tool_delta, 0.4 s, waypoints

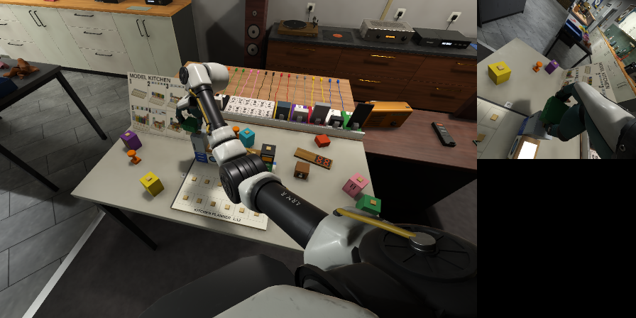R -174 485 568, 0 100 0, -93 0 36, 47, tips 15 17 124, 24 78 126, 7 79 125, -10 42 56, -22 42 51. Base. Head -24 50. Camera 695, 0 77 64, 100 0 0

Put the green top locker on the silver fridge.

R500499500500500500485t503533491i498482497m499483496r500500500l500500500 B489438553
